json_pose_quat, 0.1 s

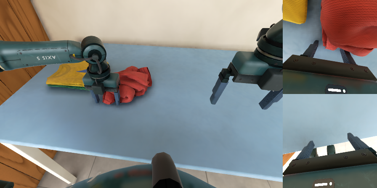R 365 -201 928, 0 0 -100, 0 -100 0, 110. L 436 189 794, 1 0 -100, 1 -100 0, 72. Base. Head 8 45. Camera 109 11 1176, 70 10 -71, 14 -99 0
{"right": {"position": [0.365, -0.201, 0.928], "rotation": [0.000, -1.000, 0.000, -0.001], "gripper": 0.110}, "left": {"position": [0.436, 0.189, 0.794], "rotation": [0.001, 1.000, 0.004, 0.004], "gripper": 0.072}, "base": [0.000, 0.000, 0.000], "head": [0.138, 0.784]}

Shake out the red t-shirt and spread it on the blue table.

{"right": {"position": [0.365, -0.200, 0.928], "rotation": [0.000, -1.000, 0.000, 0.000]}, "left": {"position": [0.435, 0.190, 0.790], "rotation": [-0.006, 1.000, 0.004, 0.000]}}
